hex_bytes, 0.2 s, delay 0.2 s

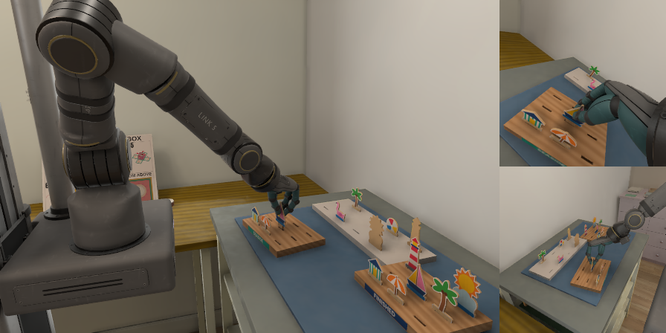R 57 325 764, -6 94 34, 91 -8 40, 0, tips 13 35 105, 18 46 105, 4 46 105. Base. Camera 396, -1 28 96, 100 4 0

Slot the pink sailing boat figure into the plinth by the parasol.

7F98028197F78177E1FF1800800800800800800800800800800800800
